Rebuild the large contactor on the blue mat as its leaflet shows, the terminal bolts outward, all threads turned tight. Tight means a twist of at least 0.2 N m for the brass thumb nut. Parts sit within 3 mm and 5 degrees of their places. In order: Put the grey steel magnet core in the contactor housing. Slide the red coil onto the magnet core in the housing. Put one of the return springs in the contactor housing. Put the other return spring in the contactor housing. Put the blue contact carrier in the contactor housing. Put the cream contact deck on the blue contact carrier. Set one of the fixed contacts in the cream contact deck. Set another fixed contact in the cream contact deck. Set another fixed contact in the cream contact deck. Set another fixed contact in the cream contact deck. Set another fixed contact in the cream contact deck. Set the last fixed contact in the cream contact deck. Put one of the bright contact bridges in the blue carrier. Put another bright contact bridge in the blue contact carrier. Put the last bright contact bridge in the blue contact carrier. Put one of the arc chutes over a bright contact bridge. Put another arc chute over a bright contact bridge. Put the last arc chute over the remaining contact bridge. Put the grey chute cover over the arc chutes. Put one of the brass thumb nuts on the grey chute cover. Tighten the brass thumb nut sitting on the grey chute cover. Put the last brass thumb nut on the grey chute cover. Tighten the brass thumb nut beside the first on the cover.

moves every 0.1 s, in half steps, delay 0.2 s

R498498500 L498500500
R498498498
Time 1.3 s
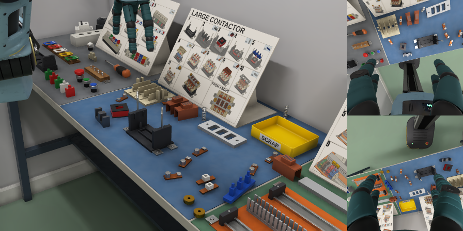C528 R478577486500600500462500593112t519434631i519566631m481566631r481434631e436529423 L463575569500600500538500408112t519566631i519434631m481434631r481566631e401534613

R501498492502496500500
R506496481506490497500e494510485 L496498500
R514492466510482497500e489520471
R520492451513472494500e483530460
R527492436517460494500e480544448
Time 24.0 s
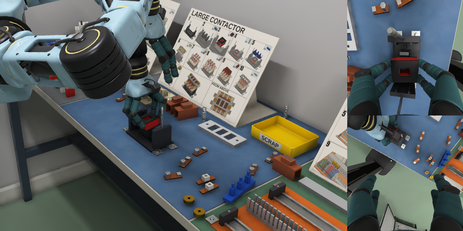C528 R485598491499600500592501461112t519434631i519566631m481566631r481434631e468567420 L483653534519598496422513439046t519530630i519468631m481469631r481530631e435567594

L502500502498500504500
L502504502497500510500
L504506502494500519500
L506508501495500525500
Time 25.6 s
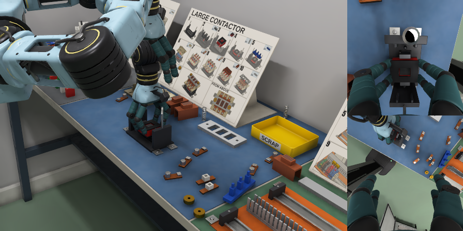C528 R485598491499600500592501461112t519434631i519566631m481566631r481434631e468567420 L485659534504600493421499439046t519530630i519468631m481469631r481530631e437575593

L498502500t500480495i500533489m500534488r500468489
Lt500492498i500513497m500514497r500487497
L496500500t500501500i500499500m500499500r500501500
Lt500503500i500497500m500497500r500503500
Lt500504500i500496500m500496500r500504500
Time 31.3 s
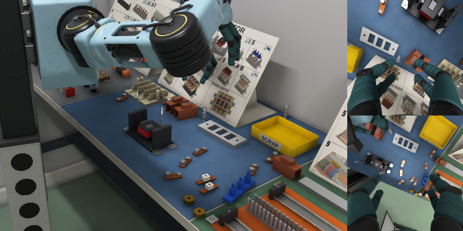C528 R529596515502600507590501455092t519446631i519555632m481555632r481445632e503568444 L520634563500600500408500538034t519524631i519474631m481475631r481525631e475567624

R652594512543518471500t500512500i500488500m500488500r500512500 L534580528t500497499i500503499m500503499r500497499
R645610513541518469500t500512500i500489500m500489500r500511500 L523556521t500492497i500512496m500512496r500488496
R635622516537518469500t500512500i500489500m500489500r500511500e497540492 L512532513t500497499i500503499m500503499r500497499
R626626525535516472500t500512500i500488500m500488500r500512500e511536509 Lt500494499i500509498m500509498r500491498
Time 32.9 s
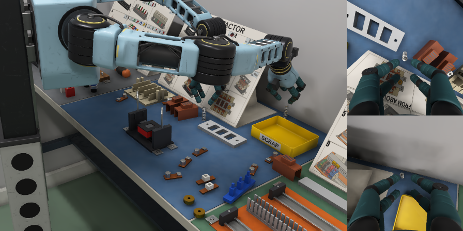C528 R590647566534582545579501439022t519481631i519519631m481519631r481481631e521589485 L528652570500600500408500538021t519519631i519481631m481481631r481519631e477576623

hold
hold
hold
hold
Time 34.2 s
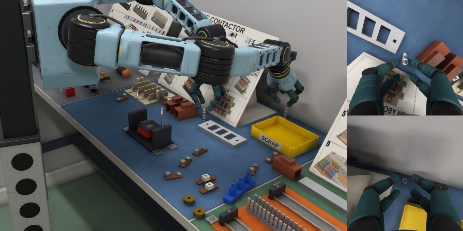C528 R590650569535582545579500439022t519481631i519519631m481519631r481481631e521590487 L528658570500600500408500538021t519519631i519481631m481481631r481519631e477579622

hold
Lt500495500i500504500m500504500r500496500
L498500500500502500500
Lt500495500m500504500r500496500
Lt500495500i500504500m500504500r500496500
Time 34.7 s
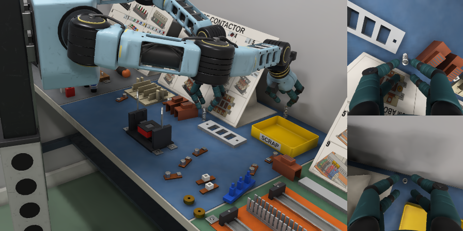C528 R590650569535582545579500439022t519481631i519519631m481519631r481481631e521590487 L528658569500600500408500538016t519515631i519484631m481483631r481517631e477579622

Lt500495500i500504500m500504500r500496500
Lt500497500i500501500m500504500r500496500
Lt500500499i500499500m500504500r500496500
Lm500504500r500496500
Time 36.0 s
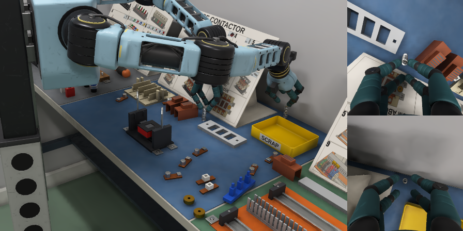C528 R590650569535582545579500439022t519481631i519519631m481519631r481481631e521590487 L528658569500600500408500539010t519512631i519486631m481493631r481507631e477579622

L479402492500490500500e489442511
L455378481502476498500
L430370472504464500500
L402382457504446500500
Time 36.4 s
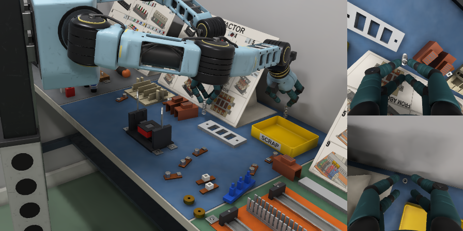C528 R590650569535582545579500439022t519481631i519519631m481519631r481481631e521590487 L527647569500600500407500536010t519511631i519486631m481493630r481507630e476571624

L379402448504434502500
L362426440506422501500
L351446435506416501500e483434478
L345470434506412503500e488440465
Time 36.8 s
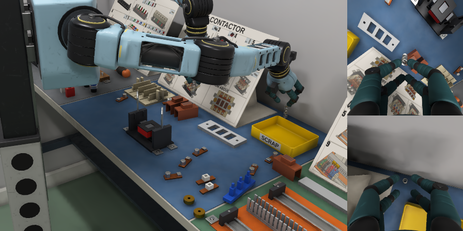C528 R590650569535582545579500439022t519481631i519519631m481519631r481481631e521590487 L513630562501600502400501509010t519511631i519486631m481493630r481507630e472559625

L345494434506414503500e493448455
L358536440507422505500e504470445
L381574450505432505500
L415598466502452504500
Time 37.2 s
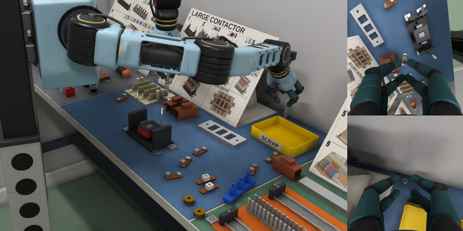C528 R590650569535582545579500439022t519481631i519519631m481519631r481481631e521590487 L490625552499600506407501464010t519511631i519486631m481493630r481507630e471550619

L445602478500470504500
L471586489
L483566496
L492540501
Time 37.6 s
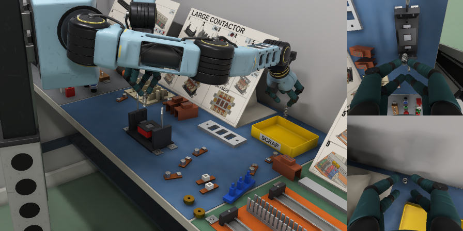C528 R590650569535582545579500439022t519481631i519519631m481519631r481481631e521590487 L477639546496600507419501442010t519511631i519486631m481493630r481507630e474553611

hold
hold
hold
hold
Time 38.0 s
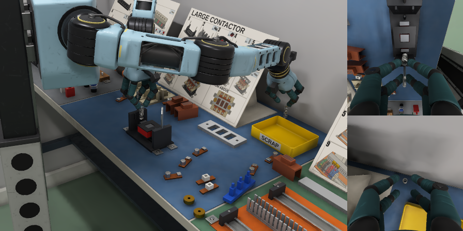C528 R590650569535582545579500439022t519481631i519519631m481519631r481481631e521590487 L476646546495600507420500440010t519511631i519486631m481493630r481507630e475555610

L498500500500498498500
L496504500
L496508500
L496512500500500496500
L496512502
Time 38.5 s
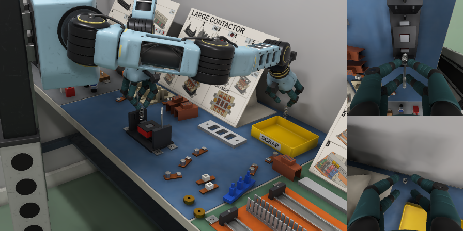C528 R590650569535582545579500439022t519481631i519519631m481519631r481481631e521590487 L476646546495600506420500440010t519511631i519486631m481493630r481507630e475555609

L494512503
L496510502
L496510502
L498510502
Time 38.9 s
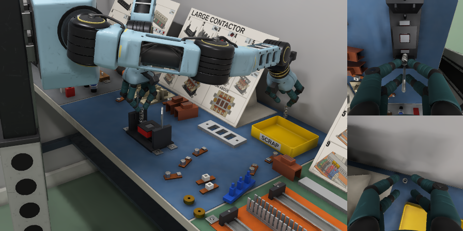C528 R590650569535582545579500439022t519481631i519519631m481519631r481481631e521590487 L475648546497600506420501440010t519511631i519486631m481493630r481507630e476556609

L498512502
L498512500
L496514500
L496514500
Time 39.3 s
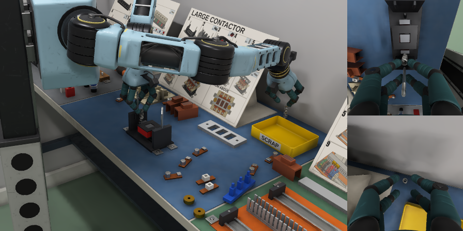C528 R590650569535582545579500439022t519481631i519519631m481519631r481481631e521590487 L475650546497600506420501440010t519511631i519486631m481493630r481507630e476556608

L496514500
L498514500
L498514500
L498516502
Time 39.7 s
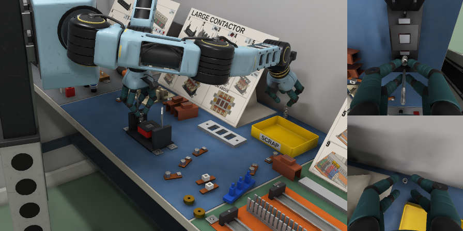C528 R590650569535582545579500439022t519481631i519519631m481519631r481481631e521590487 L475652546497600506420501440010t519511631i519486631m481493630r481507630e477558607

L498516502
L498512502
L498508500
hold
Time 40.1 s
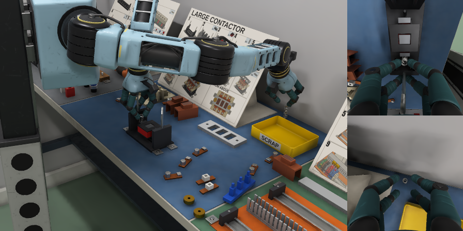C528 R590650569535582545579500439022t519481631i519519631m481519631r481481631e521590487 L475655546497600506420501440010t519511631i519486631m481493630r481507630e477559607

hold
hold
R498514502
R498532502
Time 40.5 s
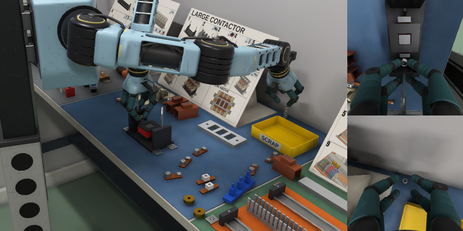C528 R590650569535582545579500439022t519481631i519519631m481519631r481481631e521590487 L475656546497600506420501440010t519511631i519486631m481493630r481507630e477559607

R498550502
R498560502
R498554500
R498540500
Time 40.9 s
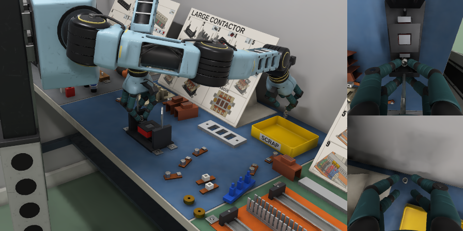C528 R590656569535582545579500439022t519481631i519519631m481519631r481481631e521593489 L475656546497600506420501440010t519511631i519486631m481493630r481507630e477559607

R496522500
hold
hold
hold
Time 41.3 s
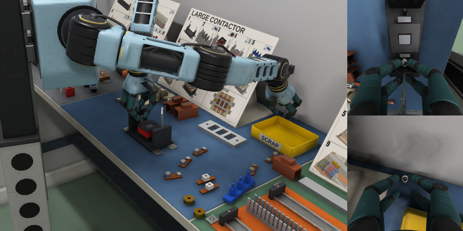C528 R590661569535582545579500439022t519481631i519519631m481519631r481481631e520596490 L475656546497600506420501440010t519511631i519486631m481493630r481507630e477559607

hold
R498500500t500505500i500494500m500494500r500506500 Li500503499m500503499r500497499
L498498500t500499500i500501500m500501500r500499500
Rt500506500i500494500m500494500r500506500 Lt500501500i500499500m500499500r500501500
Rt500506500i500494500m500494500r500506500 L498496500t500504500i500497500m500497500r500503500
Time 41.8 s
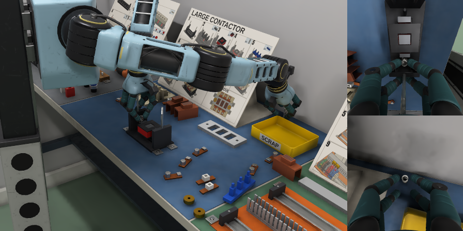C528 R590662569535582545579500439015t519485631i519516631m481516631r481484631e520596490 L475656546497600506420501440010t519511631i519485631m481493631r481507631e477559607

Rt500506500i500494500m500494500r500506500 L498486500t500506500i500495500m500495500r500505500
Rt500500499i500499500m500494500r500506500 L498470500t500508500i500492500m500489500r500511500
Rt500499499i500499499m500494500r500506500 L496440500t500505500i500497500e486468518
Rt500503499i500495498m500498499r500502499 L496412500498500498500i500500499m500492500e477456529
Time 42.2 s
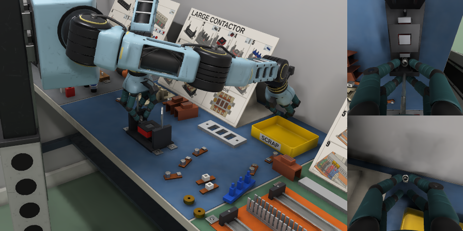C528 R591662569535582545579500439010t519488632i519514633m481510631r481491631e520596490 L475654546497600506420501440021t519517631i519481631m481488631r481512631e477558607

Rt500507499i500491497m500496498r500504498 L496392502496500496500i500502500r500504500e470448538
Rt500507498 L496388502494500497500
Rt500506498 L496406502491500495500
L496430502491500495500
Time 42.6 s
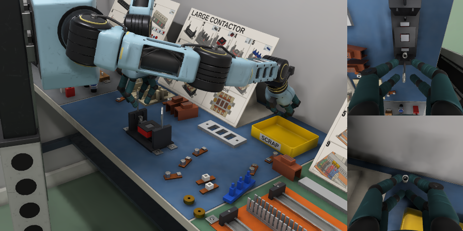C528 R590662569535582545579500439009t519489632i519513632m481507631r481493631e520596490 L475639546498600504420501440023t519519631i519480631m481481631r481519631e473551612

L496458502
R496496500
R496484500 L498490500
R497466494
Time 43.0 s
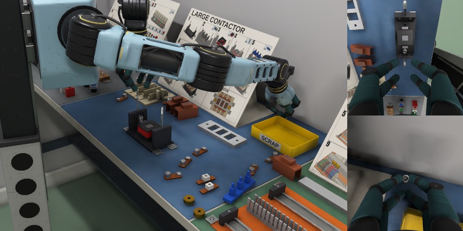C528 R590662569535582545579500439009t519489631i519514632m481507631r481493631e520596490 L475630546501600500420501440023t519519631i519480631m481480631r481519631e470547617

R497436476
R498416448
R497420408
R493442370e486462381
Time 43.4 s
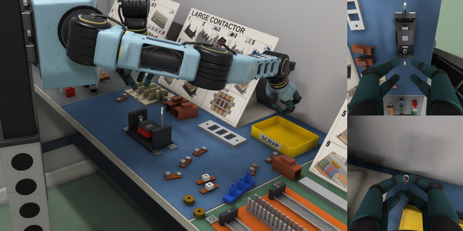C528 R591654567535582545579500439009t519489631i519514632m481507631r481493631e521592485 L475630546500600500420501440023t519519631i519480631m481480631r481519631e470547617

R478464346e469470361
R459478338e455478354
R424484352
R394488370
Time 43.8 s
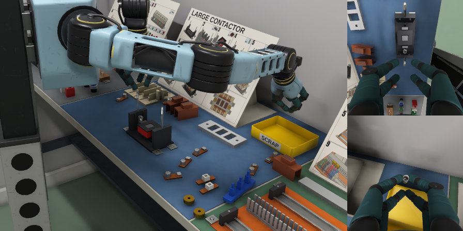C528 R588647545536582545579500439009t519489631i519514632m481507631r481493631e517587465 L475630546500600500420500440023t519519631i519480631m481480631r481519631e470548617

R368498393
R363514414
R384542437
R415564460
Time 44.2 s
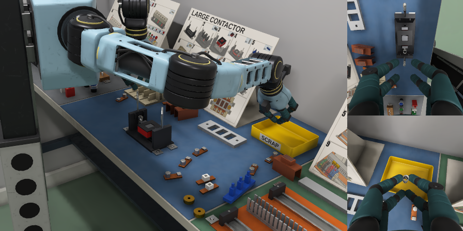C528 R571646526536581545579499438009t519489631i519514632m481507631r481493631e504585443 L475630546500600500420500440023t519519631i519480631m481480631r481519631e470548617

R449570478
R473560491
R488538497
hold
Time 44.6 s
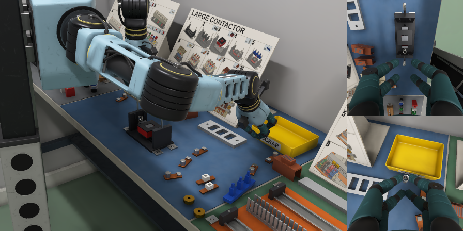C528 R561656521536582545579500439009t519489631i519514632m481507631r481493631e498587438 L475630546500600500420501440023t519519631i519480631m481480631r481519631e470548617

hold
hold
hold
hold
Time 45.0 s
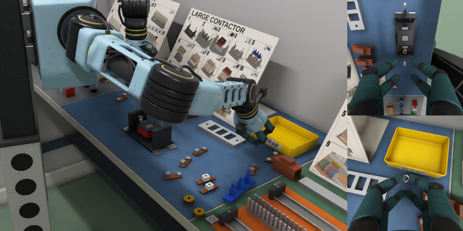C528 R561658521535582545579500439009t519489631i519514632m481507631r481493631e498588438 L475630546500600500420501440023t519519631i519480631m481480631r481519631e470548617

R496500502
R494500503502500502500
R493504505
R494506503
R496510502500500502500
R496512502
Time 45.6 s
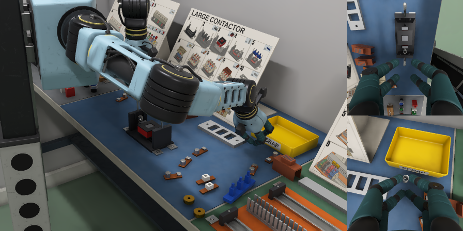C528 R560659521534582546579501439009t519489631i519514632m481507631r481493631e498588438 L475630546500600500420501440023t519519631i519480631m481480631r481519631e470548617

R498512502
R498508500
R498504500
R496502500
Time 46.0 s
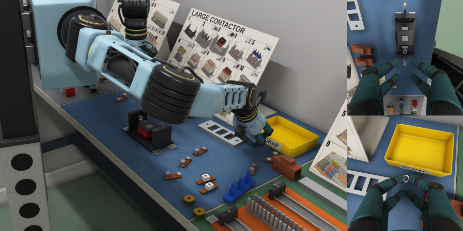C528 R560661522534582546579502439009t519489631i519514632m481507631r481493631e499589438 L475630546500600500420501440023t519519631i519480631m481480631r481519631e470548617

R496502500
R496502500
R498502502
R498502502
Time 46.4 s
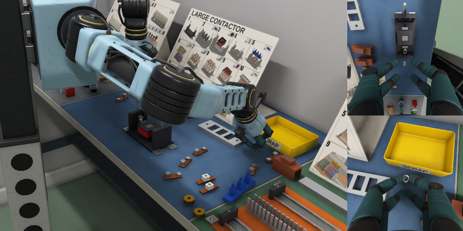C528 R560661521534582546579502439009t519489631i519514632m481507631r481493631e499589438 L475630546500600500420501440023t519519631i519480631m481480631r481519631e470548617

hold
hold
Rt500503499i500494498m500498499r500502499 L501500524498484500500t500508500i500492500m500492500r500508500
Rt500501500i500498500m500499500r500501500 L506502552498466500500t500520500i500481500m500481500r500520500
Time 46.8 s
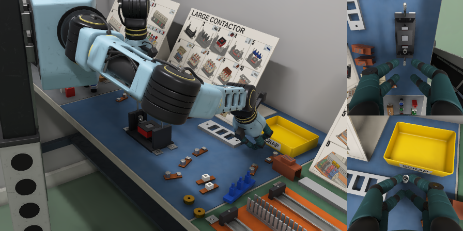C528 R560662522534582546579502439009t519489631i519514632m481507631r481493631e499589439 L475630546500600500420501440023t519519631i519480631m481480631r481519631e470548617

R498498500t500499500i500501500m500501500r500499500 L516504599500436500500t500521500i500479500m500479500r500521500
R498496502t500497500i500504500m500504500r500496500 L522506638500412500500t500514500e436486608
R498484502t500495500i500505500m500507500r500493500 L526508666500394500500e414490625
R498468502t500491499i500508499m500511500r500489500 L527508678500384500500e398496627
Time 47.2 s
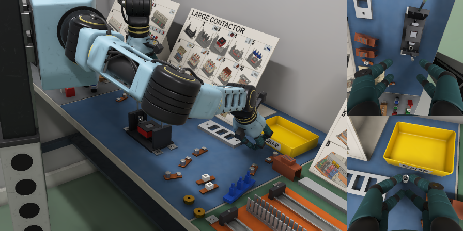C528 R560662521534582546579502439012t519487632i519515632m481508631r481492631e499589439 L478631558500600500439500421062t519540631i519462631m481462631r481538631e465547628

R498436502498502500500t500494499i500503499 L528508684500380500500e389508620
R507412509493504505500t500497499 L528508686502378502500e386518608
R540412533473516523500 L528512684502378502500e389534598
R574428562451526542500t500501500e618468645 L527522678502382502500e398566593
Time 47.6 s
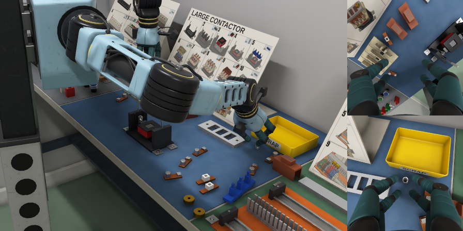C528 R560654522534583545578502438024t519480631i519520632m481518631r481482631e498587438 L483632586500600499497499400066t519541631i519459631m481459631r481541631e448547648

R594454579438534556500 L524546652502400500500e423592580
R593472584436534558500i500499499 L518570621502424500500e451594558
R569482570449528548500 L509574577504452500500e480570533
R544486551464520535500i500499500 L501564540504474500500
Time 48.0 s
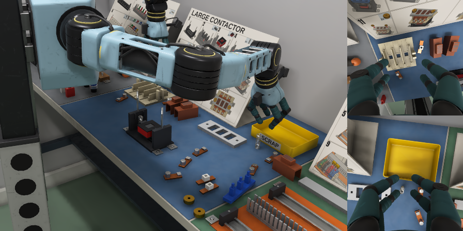C528 R573647530515597517568502427023t519481631i519520631m481519631r481481631e516583463 L487638610500600498551498414066t519541631i519459631m481459631r481541631e434559661

R519490528480512518500 L495540513
R507496511
L498506498
R500500500498500500500
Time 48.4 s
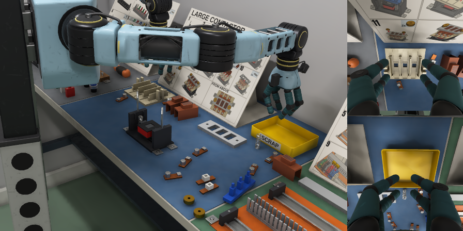C528 R579645537501600501561500421022t519481631i519519631m481519631r481481631e522582485 L488646615500600499561500421066t519541631i519459631m481459631r481541631e434564663

hold
hold
hold
hold
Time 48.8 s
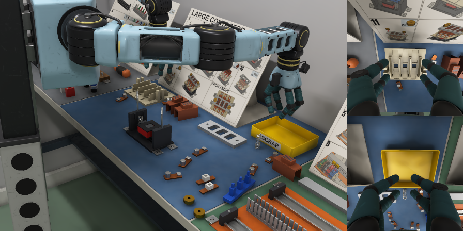C528 R579645537500600500561500421022t519481631i519519631m481519631r481481631e522582486 L488646615500600500561500421066t519541631i519459631m481459631r481541631e434564663

R498500498
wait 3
L498498496 B499500500
B491498500
B476494500
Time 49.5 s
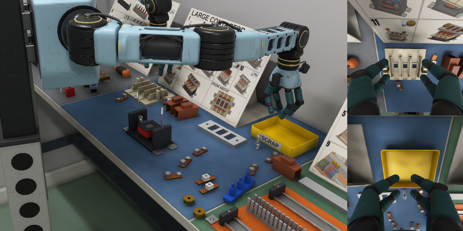C528 R579645537500600500561500421022t519481631i519519631m481519631r481481631e522582486 L488646615500600500561500421066t519541631i519459631m481459631r481541631e434564663

B461489500
L489494491 B454487500
B455488500
B465491500
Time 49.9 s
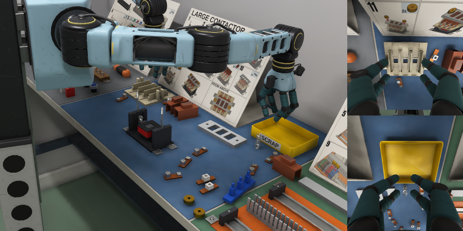C528 R570646531500600499561499421022t519481631i519519631m481519631r481481631e510582476 L479646609500600499561500421066t519541631i519459631m481459631r481541631e422564655

B482496500
hold
hold
hold
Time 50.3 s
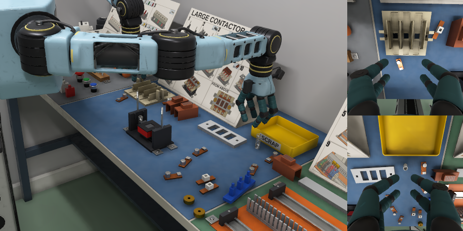C528 R558645522501600500561500421022t519481631i519519631m481519631r481481631e502582473 L467645600501600500561500421066t519541631i519459631m481459631r481541631e415564649

hold
hold
hold
hold
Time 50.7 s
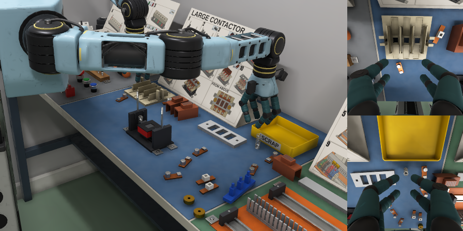C528 R560645523500600500561499421022t519481631i519519631m481519631r481481631e502582472 L469646602500600500561500421066t519541631i519459631m481459631r481541631e414564649

hold
hold
hold
hold
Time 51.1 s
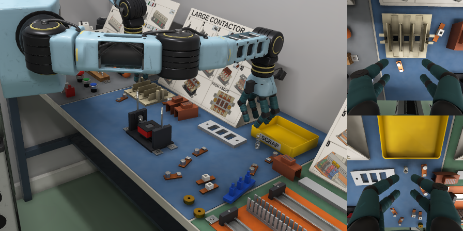C528 R560646523500600500561500421022t519481631i519519631m481519631r481481631e502582472 L468646601500600500561500421066t519541631i519459631m481459631r481541631e415564649

R495514495
R495532493
R497554492500502500500
R497562494
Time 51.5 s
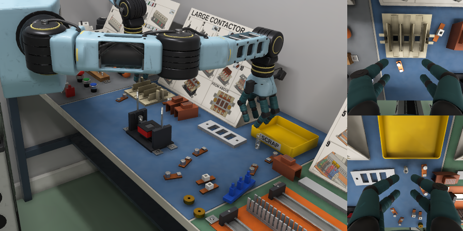C528 R559646523500600500561499421022t519481631i519519631m481519631r481481631e502583472 L468646601500600500561500421066t519541631i519459631m481459631r481541631e414564649

R498556496
R496542498
R496524498
hold
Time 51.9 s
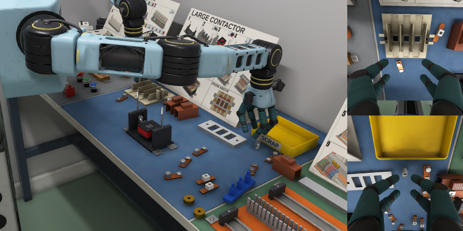C528 R559655522500600500561500420022t519481631i519519631m481519631r481481631e502587473 L468646601500600500561500421066t519541631i519459631m481459631r481541631e414564649

hold
hold
hold
hold
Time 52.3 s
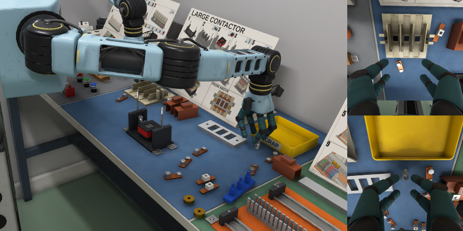C528 R559658522500600500561500420022t519481631i519519631m481519631r481481631e502587473 L468646601500600500561500421066t519541631i519459631m481459631r481541631e414564649

hold
R498498496
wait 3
R500500500t500504500i500495500m500495500r500504500
R500502500500500502500
Rt500504500i500495500r500504500
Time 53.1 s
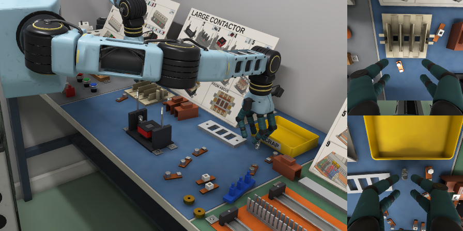C528 R559658522500600500561500420021t519482631i519518631m481518631r481482631e502587473 L468646601500600500561500421066t519541631i519459631m481459631r481541631e414564649

Rt500504500i500494500m500495500r500504500
Rt500504500i500495500m500495500r500504500
Rt500502500i500497500r500504500
Rt500499500i500500499m500495500r500504500
